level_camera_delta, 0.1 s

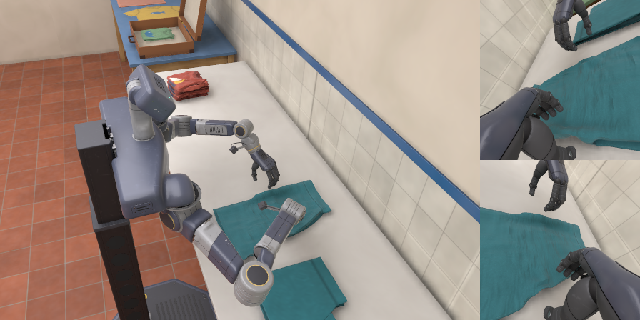R 190 1133 1058, -3 100 6, 29 -5 96, 59, tips 15 10 124, 21 84 125, 4 84 125, -13 84 121, -28 87 109. L 111 1133 1304, 1 100 -6, -80 5 60, 60, tips 14 -10 124, 21 -84 125, 4 -84 125, -13 -85 122, -27 -87 109. Base. Camera 1226, 1 62 79, 100 -1 0

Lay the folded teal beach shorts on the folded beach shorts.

R498500501500502500502t500500500i500501500m500500500r500501500l501501500 L499501499500497501501t501501500i500500500m500499500r500500500l500500500 B500500500
